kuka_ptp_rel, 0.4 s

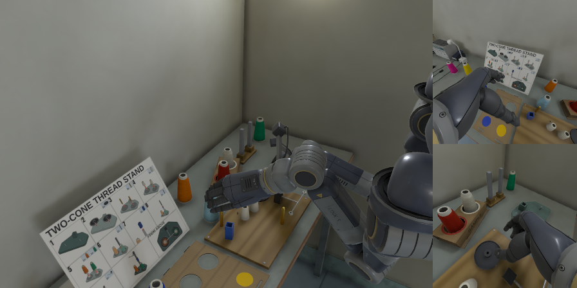R joints 1 5 -3 100 -28 -69 82, 522 -264 75, 46 18 -87, 37 -93 0, 31, tips 15 15 124, 15 78 125, 6 44 74, -10 41 66, -21 39 59. L joints -70 34 55 133 -36 -92 39, 452 119 292, 44 -41 -80, -73 -69 -4, 96, tips 15 12 123, 21 -106 124, 4 -106 125, -13 -107 122, -28 -104 102. Torso joints 620. Base. Camera 100 726 865, 47 -71 -53, -84 -54 -2

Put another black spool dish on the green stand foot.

R: PTP_REL {A1 -0.82, A2 -1.34, A3 -1.07, A4 -2.53, A5 2.74, A6 6.13, A7 -3.67}
R: GRIP(30.5)
